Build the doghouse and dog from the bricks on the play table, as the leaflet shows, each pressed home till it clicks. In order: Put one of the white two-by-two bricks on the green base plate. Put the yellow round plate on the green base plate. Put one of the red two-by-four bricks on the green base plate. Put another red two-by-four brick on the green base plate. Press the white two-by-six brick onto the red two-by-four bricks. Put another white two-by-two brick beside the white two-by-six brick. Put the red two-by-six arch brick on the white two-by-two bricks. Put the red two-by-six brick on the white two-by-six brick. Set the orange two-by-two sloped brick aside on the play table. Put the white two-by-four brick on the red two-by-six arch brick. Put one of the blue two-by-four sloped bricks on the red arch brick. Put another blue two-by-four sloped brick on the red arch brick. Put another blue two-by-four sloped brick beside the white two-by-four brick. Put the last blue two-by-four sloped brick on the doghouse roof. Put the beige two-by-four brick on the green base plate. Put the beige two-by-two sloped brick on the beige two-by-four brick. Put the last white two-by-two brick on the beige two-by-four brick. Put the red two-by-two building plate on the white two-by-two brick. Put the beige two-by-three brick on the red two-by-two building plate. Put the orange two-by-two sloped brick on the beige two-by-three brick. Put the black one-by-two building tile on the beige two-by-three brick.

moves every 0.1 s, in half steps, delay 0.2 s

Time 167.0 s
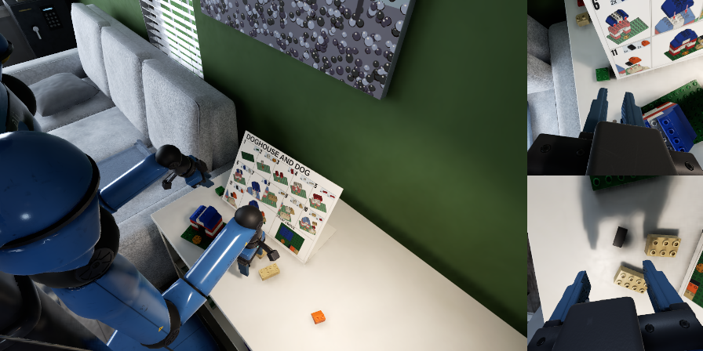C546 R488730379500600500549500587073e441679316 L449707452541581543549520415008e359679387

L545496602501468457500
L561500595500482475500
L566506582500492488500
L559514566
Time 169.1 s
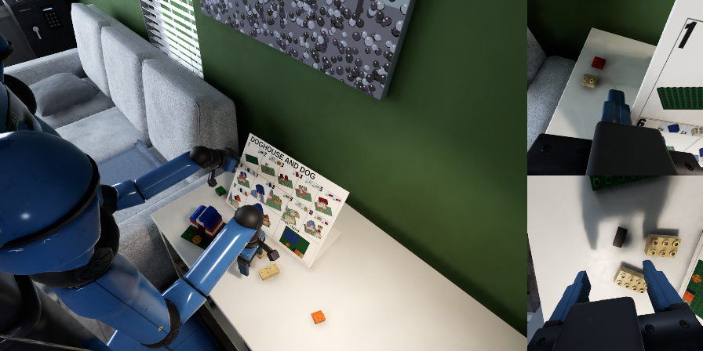C546 R488730379500600500549500587073e441679316 L479713475552565556573500432000e381678400

L530500471
L529500473
L529498473
L530498471
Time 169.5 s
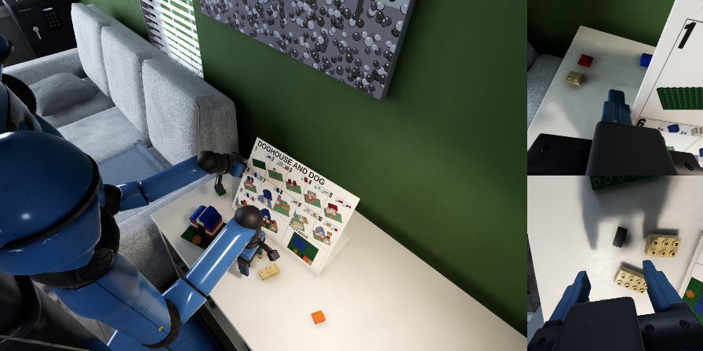C546 R488730379500600500549500587073e441679316 L485713469552565556573500432000e384677400

L529500473
L529500473
L530500471
L529500473
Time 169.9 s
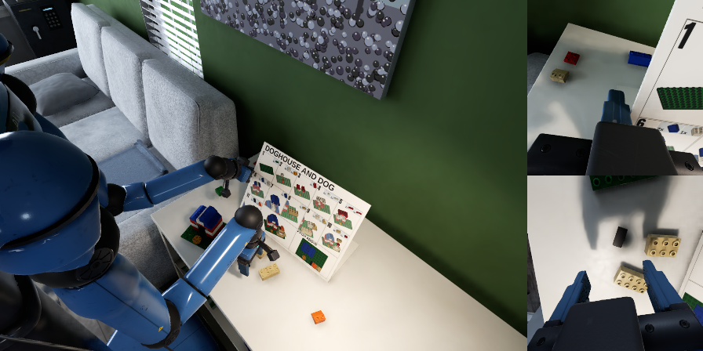C546 R488730379500600500549500587073e441679316 L493713463552565556573500432000e388676400

L529500473
L530498471
L529498473
L529498473
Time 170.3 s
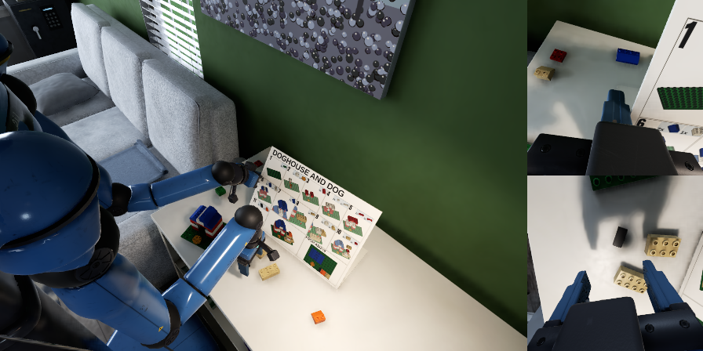C546 R488730379500600500549500587073e441679316 L498713457552565556573500432000e392675400

L529500473
L530500471
L530500471
L529500473
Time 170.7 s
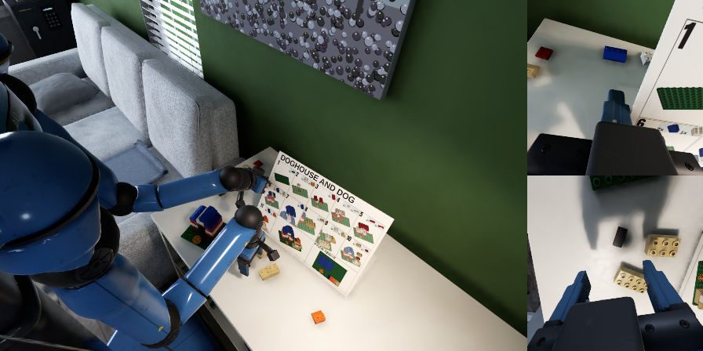C546 R488730379500600500549500587073e441679316 L506713450552565556573500432000e398673399

L529498473
L529498473
L530498471
L529500473
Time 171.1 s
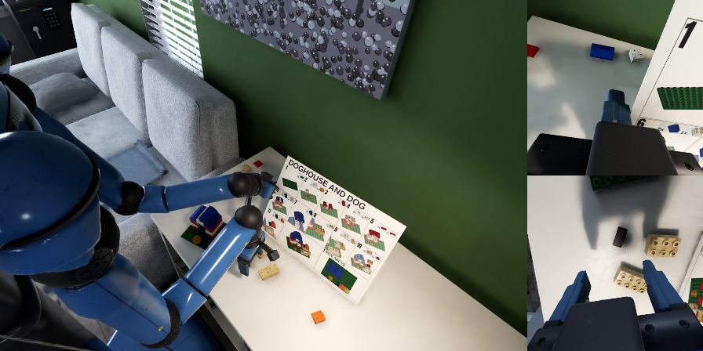C546 R488730379500600500549500587073e441679316 L512713444552565556573500432000e403671398

L529500473
L529500473
L530498471
L530498471
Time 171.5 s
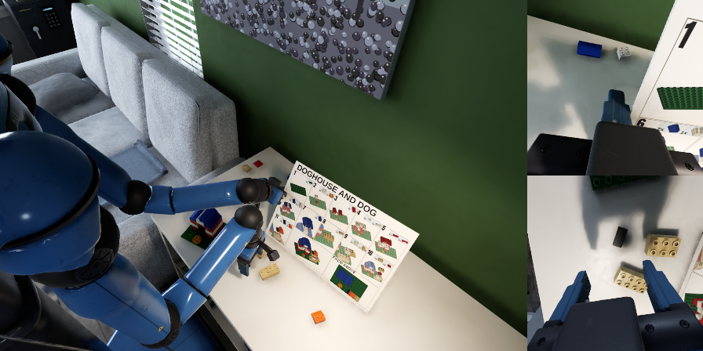C546 R488730379500600500549500587073e441679316 L519713438552565556573500432000e409668396

L527500474
L518500480
hold
L501498498
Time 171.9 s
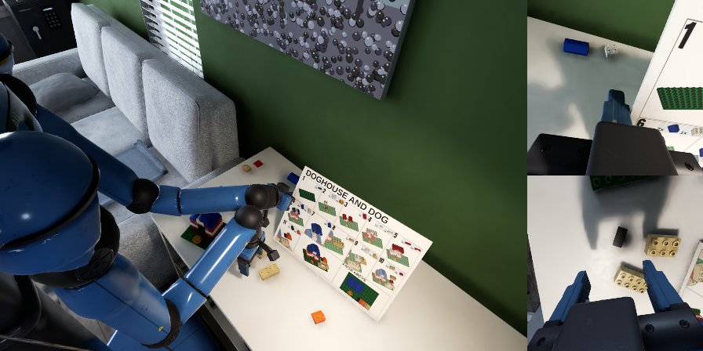C546 R488730379500600500549500587073e441679316 L524713433552565556573500432000e415665395

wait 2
L500500500
hold
L495500504
L487500511
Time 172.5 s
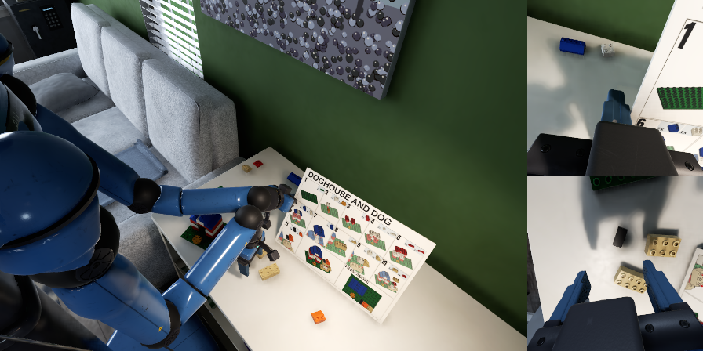C546 R488730379500600500549500587073e441679316 L525713433552565556573500432000e415665395

L486500513
L493498508
hold
hold
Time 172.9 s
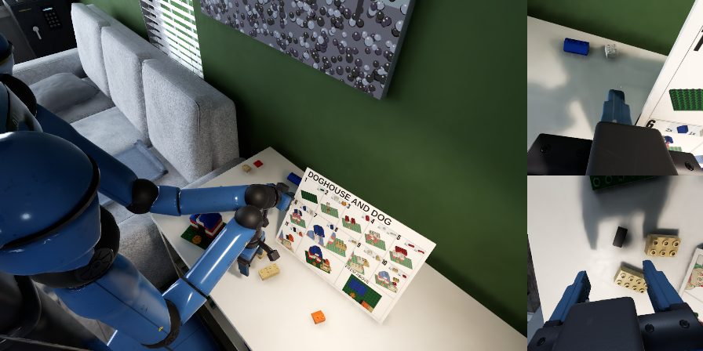C546 R488730379500600500549500587073e441679316 L523713435552565555573500432000e413666395

hold
hold
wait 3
R515492481503502495500
R533482462505504487500
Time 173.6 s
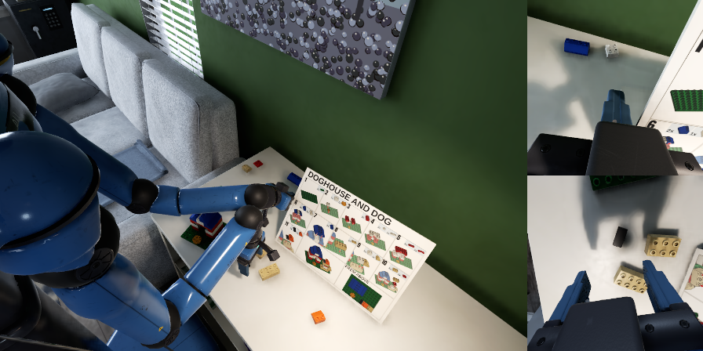C546 R488730379500600500549500587073e441679316 L523713435552565556573500432000e413666395

R548474440508506482500 L499498497
R562466427511508476500
R571452428515512474500
R575438437515512474500 L501500498
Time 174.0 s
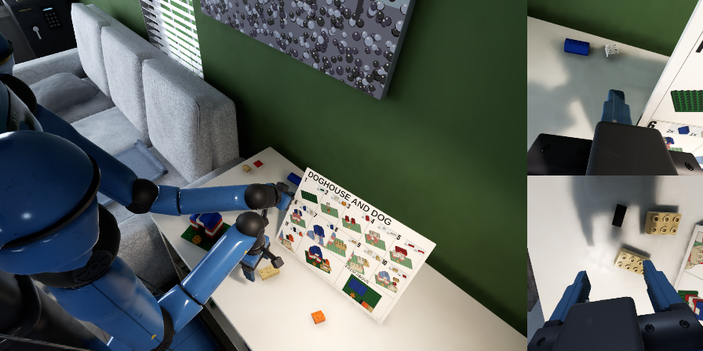C546 R497725369511599505552490585073e435679308 L523713434552565556573500432000e413666395

R573422461511512476500 L510500494
R571410485512514479500 L518500489
R568402502513514482500 L522500485
R564400509512514484500 L526498483
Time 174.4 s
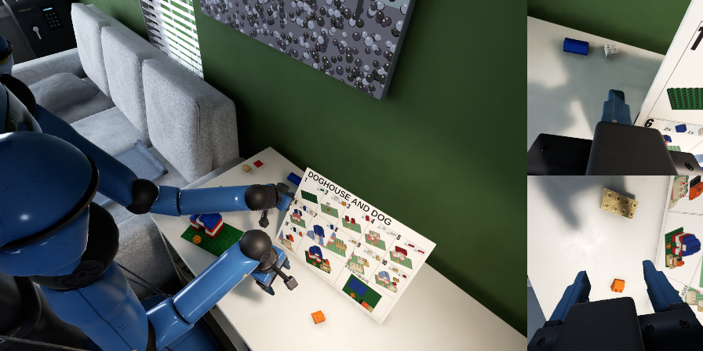C546 R515707358531594515556469577073e434679308 L525713433552565556573500432000e415665395

R560398511511514485500 L527498476
R559398513512512486500 L528498472
R559398513515512486500 L528498472
R559398513515512486500 L529500470
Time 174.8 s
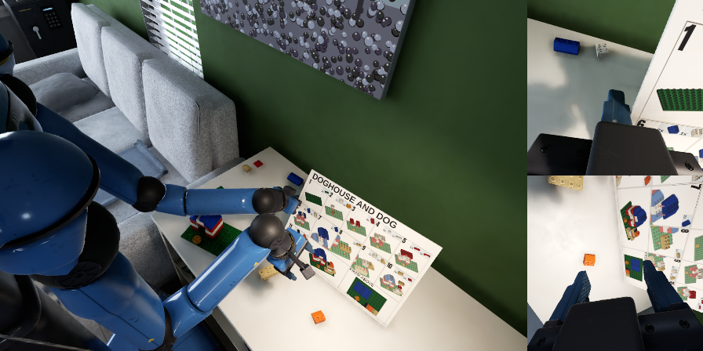C546 R527687360542589519559458568073e446679316 L530713429552565556573500432000e421661393

R561398514512512486500 L530500471
R561398514514512487500 L529498473
R559398513515510486500 L528498472
R558398512515510486500 L523500476
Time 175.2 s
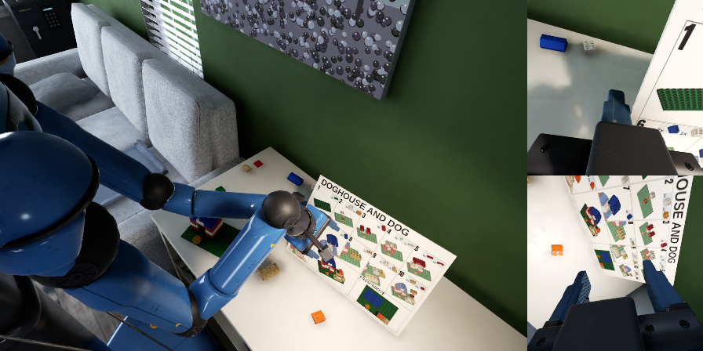C546 R540665363553581524560444558073e463674324 L536713423552565556573500432000e429654390

R558396512517510487500 L506498494
R559396513517510487500 L487498511
R558396515516510488500 L477500519
R556398516516510488500 L480500519
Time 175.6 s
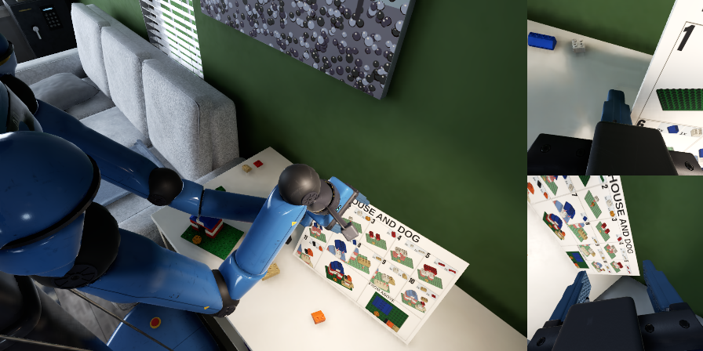C546 R554642365563572529558432545073e480665331 L539712420552565556573500432000e431652390

R553400512517510487500 L489500512
R551408508516508488500
R542428508512506491500 L500498500
R528450507508504493500
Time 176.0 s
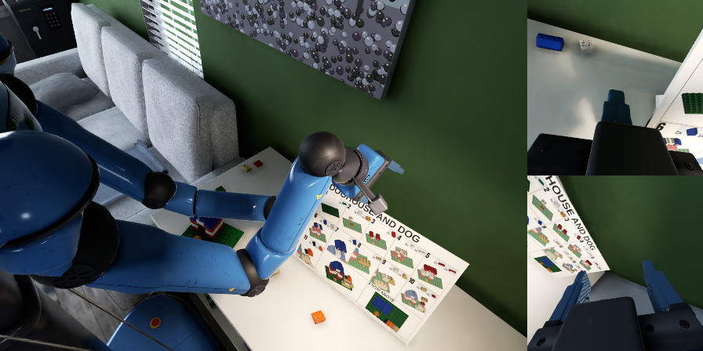C546 R567617369572561532553421531073e495653336 L536713423552565555573500432000e428655391

R512474502505502496500
R502492501
hold
hold
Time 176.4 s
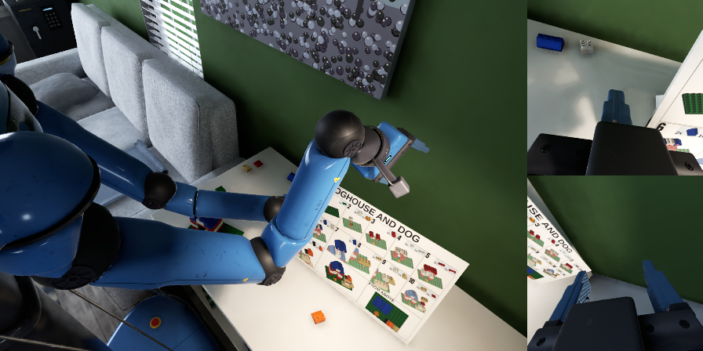C546 R571610370575558533552419526073e498649337 L536713423552565556573500432000e428655391

hold
hold
L500476500
L500448500
L500424500
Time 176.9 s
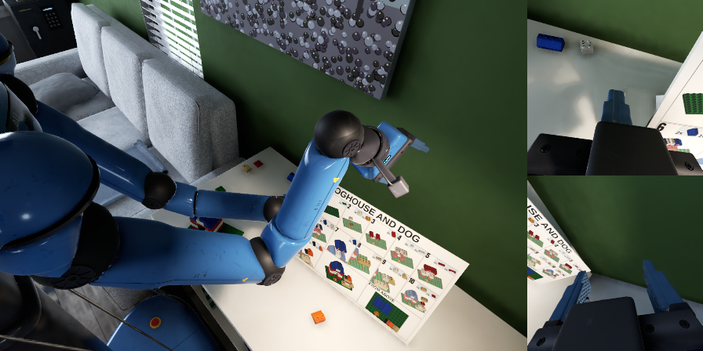C546 R571610370575558533551418526073e498650337 L536712423552565556573500432000e427656391

L497406501
L500392500
L500390500
L500388500
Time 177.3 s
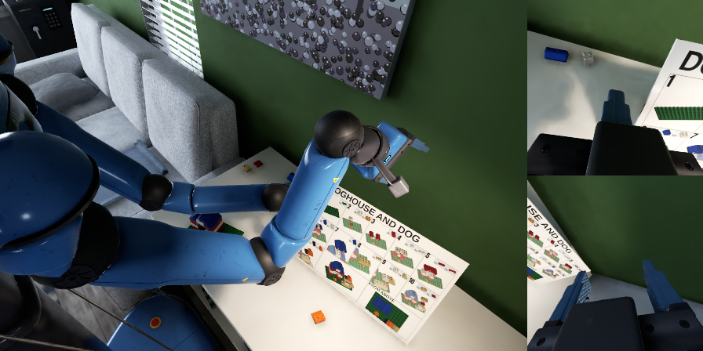C546 R571610370575558533551418526073e498650337 L536694423552565555573500432000e426657391

L502388501
L502388501
L499388502
L499388502
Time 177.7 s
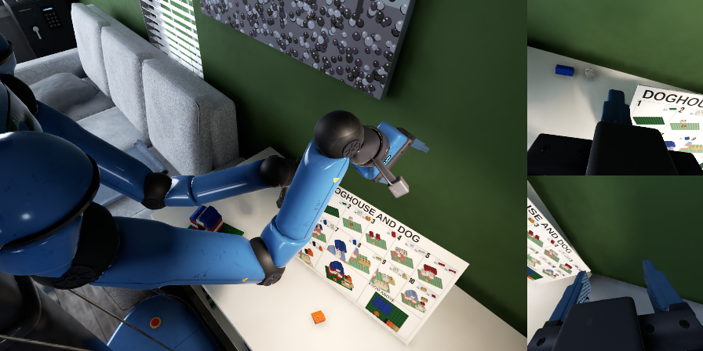C546 R571610370575558533551418526073e498650337 L536669423552565555573500431000e430653391

L500388500
L500388500
L500390500
L500394500
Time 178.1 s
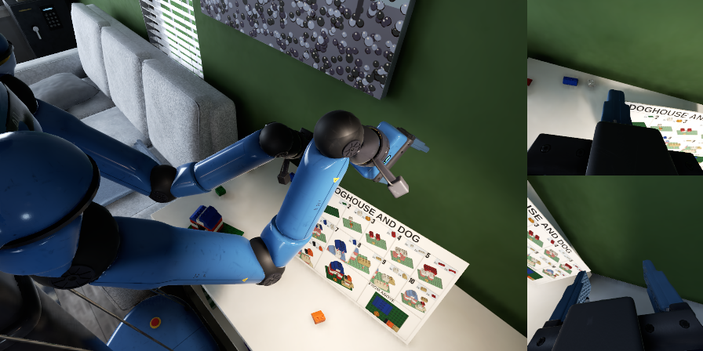C546 R571610370575558533551418526073e498650337 L536641423552565555573500431000e437645391

L500402500
L500422500
L500446500
L500474500
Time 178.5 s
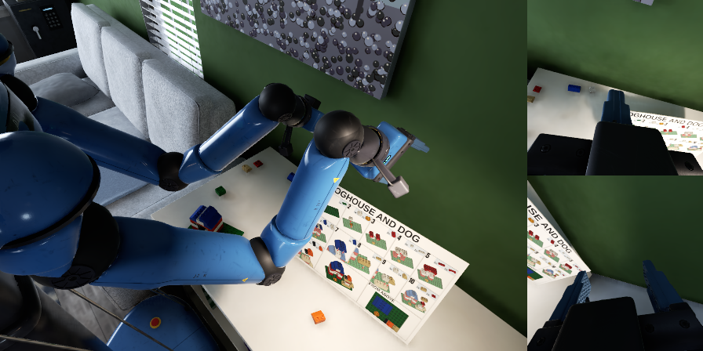C546 R571610370575558533551418526073e498650337 L536622423552565555573500432000e445634391

L500492500
hold
hold
hold
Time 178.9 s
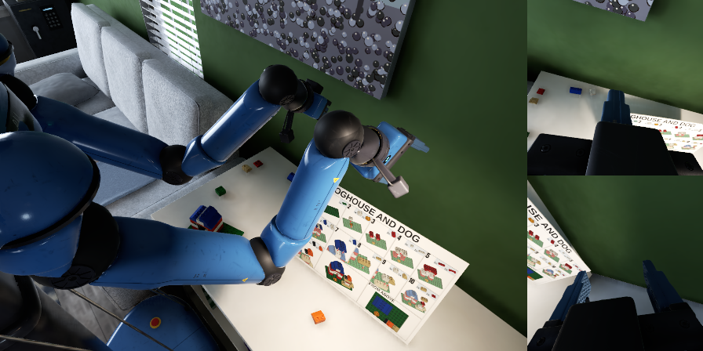C546 R571610370575558533551418526073e498650337 L536617423552565555573500432000e446632391

R498502499 L498504499
R500510500e500510500 L498512499e498514499
R500520500e500520500 L500520500e500522500
R500526500e502528501 L500526500e500528500
R500532500e500534500 L500532500e500534500
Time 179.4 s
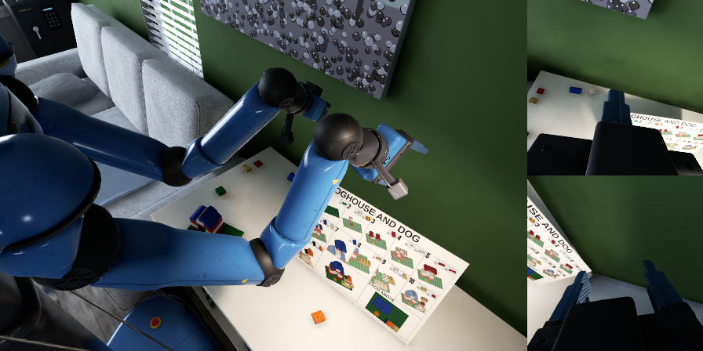C546 R571613370575558533551418526073e498652337 L536619423552565556573500432000e446634391

R500540500e498540499 L500540500e498540499
R500548500e495546497 L500546500e497546501
R498548499e495546497 L499546502e498546499
R498544499e498544499 L499542502e498544499
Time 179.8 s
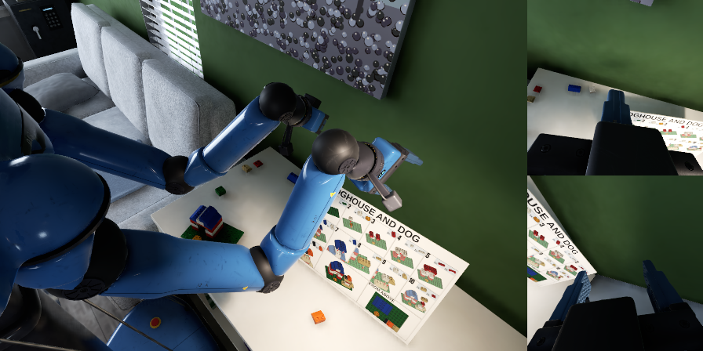C546 R571624370575558533551418526073e497661337 L536630423552565556573500432000e446643391

R500542500e500542500 L498542499e498544499
R500540500e500542500 L498542499e498542499
R498540499e500540500 L500540500e498540499
R498536499e500538500 L500536500e501538498
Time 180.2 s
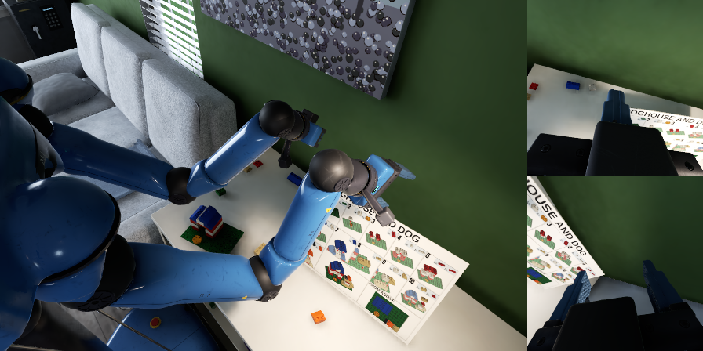C546 R571632370575558533551418526073e497671337 L536638423552565556573500432000e445653391

R500538500e500540500 L500538500e500540500
R500538500e502538501 L500538500e501540498
R500540500e500540500 L500540500e500542500
R500538500e500540500 L498538499e501540498
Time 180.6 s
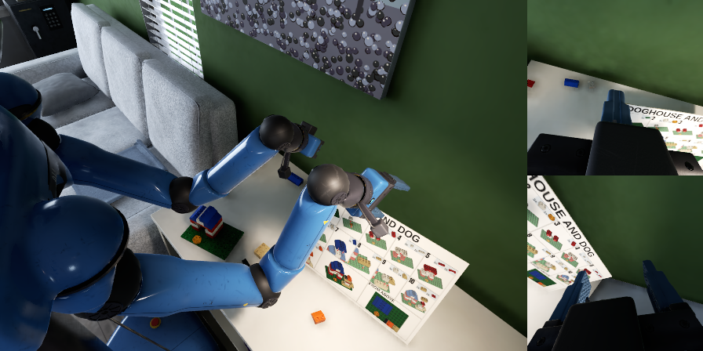C546 R571641370575558533551418526073e497680337 L536647423552565556573500432000e445662391

R498540499e498542499 L498540499e498542499
R497540501e500540500 L500540500e498540499
R499538502e502538501 L500538500e500540500
R500538500e500540500 L500538500e500540500
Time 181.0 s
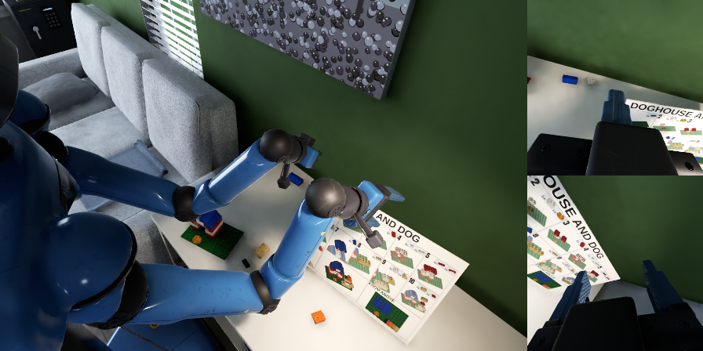C546 R571650370575558533551418526073e497689337 L536656423552565556573500432000e445671391

R500538500e501540498 L500538500e500540500
R500540500e500540500 L498540499e498542499
R500538500e500540500 L498538499e500540500
R498538499e500540500 L500538500e500540500
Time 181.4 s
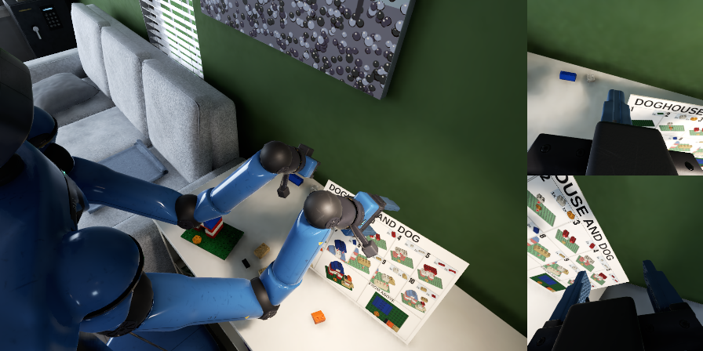C546 R571659370575558533551418526073e497698337 L536665423552565556573500432000e445680391

R498538499e500540500 L500538500e500540500
R500540500e500540500 L500540500e500540500
R500538500e500540500 L500538500e500540500
R500538500e500540500 L500538500e500540500
